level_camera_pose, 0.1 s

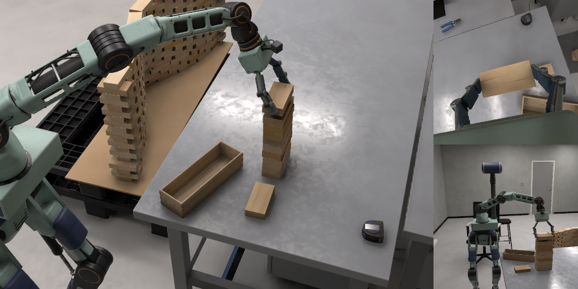R 152 1032 1335, 45 88 -15, -34 1 -94, 119. Camera 1306, -2 67 74, 100 3 0
R538758584545588485466501406119

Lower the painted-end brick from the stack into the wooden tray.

R531754581544588483462501407108
